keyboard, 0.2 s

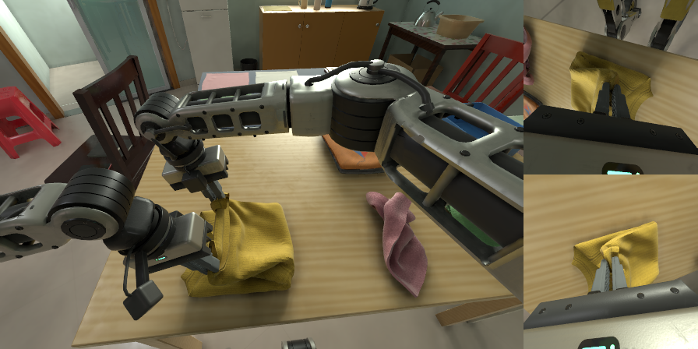R -99 373 291, 26 97 2, 96 -26 8, 7. L -92 374 142, 41 91 3, -91 41 -9, 7. Base. Head -6 46. Camera 1234, 0 72 70, 100 0 0

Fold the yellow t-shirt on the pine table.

R> a11 f18 s1 x1 L> a11 f17 s1 x1
